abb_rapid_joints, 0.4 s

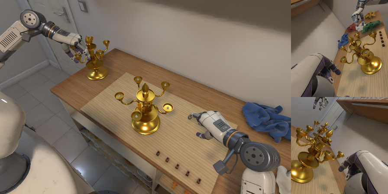R joints 29 59 -5 110 113 -67 -38, 496 -243 1090, 22 48 -85, 35 77 53, 35, tips 15 12 124, 15 81 125, 6 44 74, -10 40 66, -21 38 59. L joints 102 82 -72 105 131 -72 -33, 453 302 1194, 13 -27 -95, -43 85 -30, 33, tips 15 -14 125, 15 -80 126, 6 -44 74, -10 -40 65, -21 -39 60. Torso joints 674. Base. Camera 131 -288 1603, 54 40 -74, 59 -81 -1
T_ROB_R: MoveAbsJ [29.2,59.2,-5.2,109.9,113.3,-67.0,-37.7], vmax, fine, tool0;
T_ROB_R: g_MoveTo 34.9;
T_ROB_R: Set_thumb [14.6,12.3,124.4];
T_ROB_R: Set_index [14.8,80.5,125.5];
T_ROB_R: Set_middle [6.4,44.0,73.7];
T_ROB_R: Set_ring [-9.9,39.9,66.1];
T_ROB_R: Set_little [-21.4,38.5,59.1];
T_ROB_L: MoveAbsJ [102.2,81.6,-72.2,105.5,131.0,-72.4,-33.2], vmax, fine, tool0;
T_ROB_L: g_MoveTo 33.0;
T_ROB_L: Set_thumb [14.8,-13.8,124.7];
T_ROB_L: Set_index [14.6,-79.9,125.6];
T_ROB_L: Set_middle [6.5,-43.6,73.8];
T_ROB_L: Set_ring [-9.5,-40.1,65.5];
T_ROB_L: Set_little [-21.3,-39.1,59.6];
Set_torso [674.4];
Set_base [0.0,0.0,0.0];

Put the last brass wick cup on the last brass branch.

Stop;
